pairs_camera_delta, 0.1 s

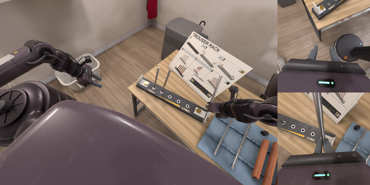R 391 80 586, 6 6 100, 99 11 -7, 11. L -227 -59 618, 49 33 81, 24 84 -49, 41. Base. Head 31 60. Camera 697, 0 -50 -87

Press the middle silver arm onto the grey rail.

R: position x=-41 y=-34 z=+8 rotation rx=+11.6 ry=-1.8 rz=-4.5 grip=-11 | L: position x=+0 y=+0 z=+0 | base forward=+0 left=+0 turn_left=+0.0 | head pan=-0.1 tilt=+0.0
